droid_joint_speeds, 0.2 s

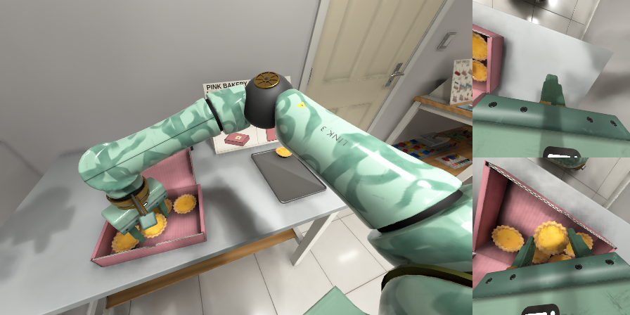R joints 116 0 -109 89 129 -86 78, 465 56 60, 1 0 -100, -52 86 0, 62. L joints -34 128 39 105 136 -85 57, 500 328 122, 0 -1 -100, 9 100 -1, 0. Torso joints 230. Base. Head -28 40. Camera 190 -40 453, 68 -36 -64, -47 -88 0

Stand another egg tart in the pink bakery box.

[-0.16, -0.03, -0.07, -0.02, -0.18, 0.10, -0.02, 0.45, -0.01, 0.01, 0.00, -0.01, 0.00, 0.00, 0.00, 1.00, 0.000, 0.000, 0.000, 0.00, 0.00, 0.00]
